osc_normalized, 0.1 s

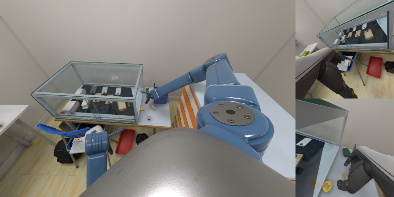R 678 -593 134, 29 16 -94, 57 -82 4, 40, tips 21 24 176, 21 109 178, 9 62 105, -14 58 93, -30 56 84. L 506 -56 257, 0 0 -100, -100 0 0, 136, tips 21 15 175, 30 -148 177, 6 -149 178, -18 -150 173, -40 -147 146. Camera 114 -61 936, 51 -48 -71, -69 -72 0

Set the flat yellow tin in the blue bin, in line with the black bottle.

[0.015, 0.088, -0.080, 0.017, -0.008, 0.092, 0.41, 0.000, 0.000, 0.000, 0.000, 0.000, 0.000, 0.000, 0.000, 0.000, 0.000, 0.000, 0.000, 0.000, 0.000, 0.000, 0.000, 0.000, 0.000, 0.000, 0.000, 0.000, -1.00, 0.000, 0.000, 0.000, 0.000, 0.000, 0.000, 0.000, 0.000, 0.000, 0.000, 0.000, 0.000, 0.000, 0.000, 0.000]
